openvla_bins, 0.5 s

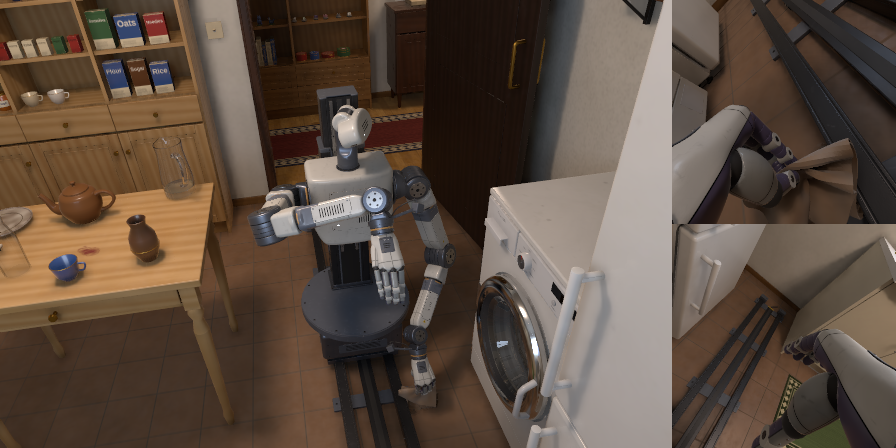R 150 156 1278, 7 83 56, 15 55 -82, 96, tips 15 -12 123, 21 106 124, 4 106 125, -13 107 122, -28 104 102. L 313 634 1869, 7 82 57, -17 -55 82, 0, tips 15 -31 123, 21 -47 125, 3 -46 125, -13 -46 122, -27 -49 109. Base. Camera 1678, -7 -83 -56

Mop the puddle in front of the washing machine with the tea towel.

128 128 128 128 128 128 255 128 128 128 128 128 128 128 128 128 128 128 128 128 128 128 126 148 149 127 130 129 0 128 128 128 128 128 128 128 128 128 128 128 128 128 128 128 128 128 128
